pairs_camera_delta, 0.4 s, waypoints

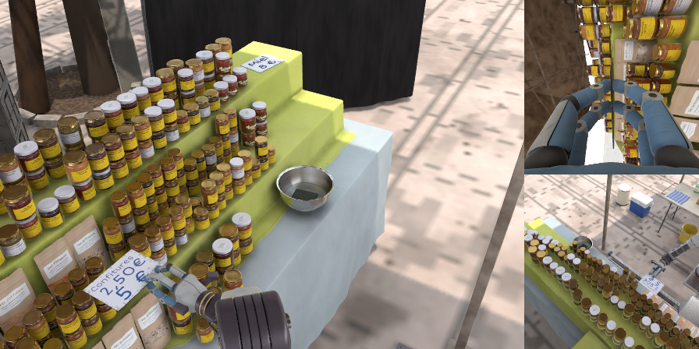R -266 254 1263, -84 -30 45, 4 80 59, 0, tips 18 -6 146, 18 7 146, -18 7 146, -18 -6 147. Base. Camera 1313, -3 -80 -60

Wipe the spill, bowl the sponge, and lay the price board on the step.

position x=+0 y=+0 z=+0 rotation rx=+0.0 ry=-0.1 rz=+0.0 thumb thumb_x=+0 thumb_y=+19 thumb_z=-11 index index_x=+0 index_y=-26 index_z=-16 middle middle_x=+0 middle_y=-26 middle_z=-16 ring ring_x=+0 ring_y=+29 ring_z=-18 | base forward=+74 left=+1 turn_left=+0.1
